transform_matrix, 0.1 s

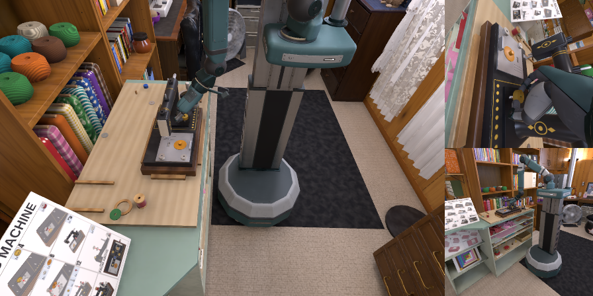R 246 -409 968, -22 -28 -94, 76 -65 2, 13, tips 17 28 107, 17 65 108, 7 45 63. Base. Camera 954 -258 1606, -66 0 -75, -2 100 2
matrix: 0.608 0.764 -0.217 0.246 0.711 -0.645 -0.279 -0.409 -0.353 0.015 -0.935 0.968; gripper: 0.013; thumb: 0.017 0.028 0.107; index: 0.017 0.065 0.108; middle: 0.007 0.045 0.063
base: 0.000 0.000 0.000

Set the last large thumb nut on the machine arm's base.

matrix: 0.606 0.764 -0.221 0.246 0.713 -0.645 -0.275 -0.409 -0.353 0.009 -0.936 0.966; gripper: 0.000; thumb: 0.017 0.037 0.102; index: 0.019 0.053 0.103
